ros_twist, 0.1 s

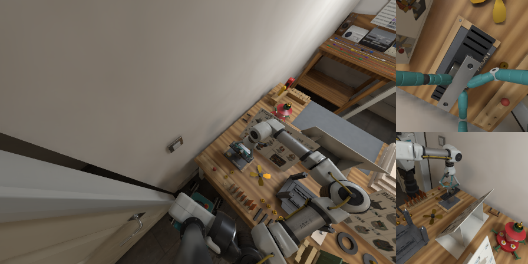R 516 -57 153, 3 1 -100, -97 24 -3, 21, tips 0 -22 167, 11 8 166, -11 8 166. Base. Camera 86 29 1023, 39 26 -88, 54 -84 0

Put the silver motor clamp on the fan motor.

twist: {linear: {x: 0.011, y: 0.003, z: -0.062}, angular: {x: 0.00, y: 0.00, z: 0.00}}
gripper: {position: 0.006}
thumb: {thumb_x: 0.000, thumb_y: 0.000, thumb_z: 0.000}
index: {index_x: 0.000, index_y: 0.000, index_z: 0.000}
middle: {middle_x: 0.000, middle_y: 0.000, middle_z: 0.000}
cmd_vel: {linear: {x: 0.000, y: 0.000}, angular: {z: 0.00}}
